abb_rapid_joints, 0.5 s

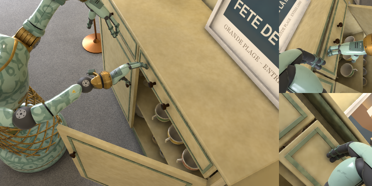R joints 91 -9 97 54 -157 -21 63, 545 192 734, 55 52 -65, 47 44 76, 81, tips 13 -9 104, 16 91 103, 3 90 105. L joints 149 39 79 69 105 99 -150, 399 216 877, 0 0 -100, -100 0 0, 81, tips 13 10 103, 18 -89 104, 3 -89 105. Torso joints 307. Camera 706 -341 1401, -15 56 -82, 93 35 7
T_ROB_R: MoveAbsJ [91.4,-9.1,97.1,53.5,-156.7,-21.4,63.2], vmax, fine, tool0;
T_ROB_R: g_MoveTo 80.6;
T_ROB_R: Set_thumb [12.7,-8.5,103.9];
T_ROB_R: Set_index [16.1,90.7,102.7];
T_ROB_R: Set_middle [3.3,90.1,104.8];
T_ROB_L: MoveAbsJ [149.2,39.2,79.1,69.2,104.9,99.2,-150.3], vmax, fine, tool0;
T_ROB_L: g_MoveTo 80.6;
T_ROB_L: Set_thumb [12.7,10.3,103.3];
T_ROB_L: Set_index [17.8,-89.0,104.3];
T_ROB_L: Set_middle [3.4,-89.5,105.3];
Set_torso [306.6];

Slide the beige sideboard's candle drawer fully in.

T_ROB_R: MoveAbsJ [92.1,3.3,97.2,71.4,-154.6,-26.2,63.6], vmax, fine, tool0;
T_ROB_R: Set_thumb [12.7,-8.5,103.7];
T_ROB_R: Set_index [17.2,87.0,104.8];
T_ROB_R: Set_middle [2.6,104.9,100.4];
T_ROB_L: MoveAbsJ [149.6,39.2,79.2,69.6,105.0,99.4,-149.9], vmax, fine, tool0;
